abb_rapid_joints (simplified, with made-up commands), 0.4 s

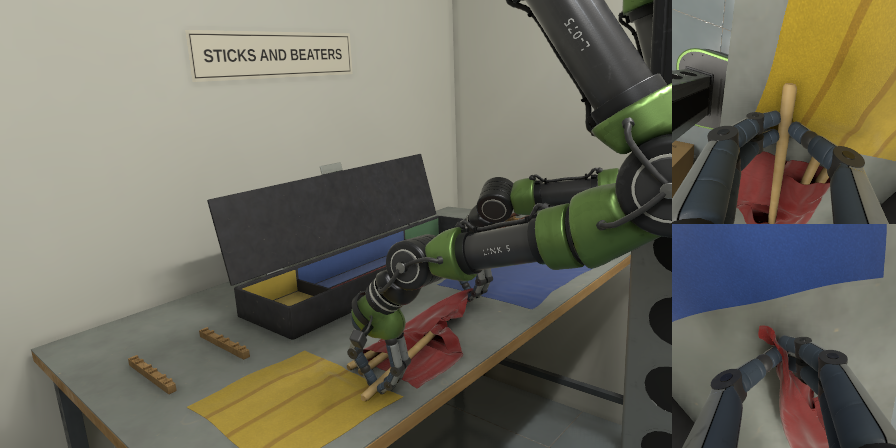R joints -17 -24 107 -22 -48 -145, 358 -167 831, 0 0 -100, -99 14 0, 0, tips 0 -7 145, 12 3 147, -12 2 146. L joints 7 -40 113 -6 -29 -169, 273 245 829, 8 -2 -100, 97 23 8, 8, tips 0 13 145, 12 -11 147, -12 -12 147. Torso joints 750. Base. Camera -289 822 1295, 72 -65 -24, -68 -73 -8
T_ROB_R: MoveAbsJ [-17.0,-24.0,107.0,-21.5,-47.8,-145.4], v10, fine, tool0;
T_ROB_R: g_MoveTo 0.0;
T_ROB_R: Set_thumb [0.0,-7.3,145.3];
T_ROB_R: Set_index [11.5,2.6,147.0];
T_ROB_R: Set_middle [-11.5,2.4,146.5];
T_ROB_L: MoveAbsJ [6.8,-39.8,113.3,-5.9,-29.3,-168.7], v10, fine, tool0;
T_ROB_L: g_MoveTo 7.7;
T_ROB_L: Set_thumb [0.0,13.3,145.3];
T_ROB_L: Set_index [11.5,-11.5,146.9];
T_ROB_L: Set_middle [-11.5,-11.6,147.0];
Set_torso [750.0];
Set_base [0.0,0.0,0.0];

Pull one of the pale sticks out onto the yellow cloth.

T_ROB_R: MoveAbsJ [-16.7,-24.0,106.9,-21.3,-47.7,-145.9], v10, fine, tool0;
T_ROB_R: Set_thumb [0.0,21.5,127.0];
T_ROB_R: Set_index [11.5,-21.6,132.5];
T_ROB_R: Set_middle [-11.5,-20.4,133.0];
T_ROB_L: MoveAbsJ [6.9,-39.8,113.3,-5.9,-29.3,-168.7], v10, fine, tool0;
T_ROB_L: g_MoveTo 0.0;
T_ROB_L: Set_thumb [0.0,-0.5,139.3];
T_ROB_L: Set_index [11.5,-2.3,143.5];
T_ROB_L: Set_middle [-11.5,2.2,141.1];
Set_base [-0.1,0.0,0.0];
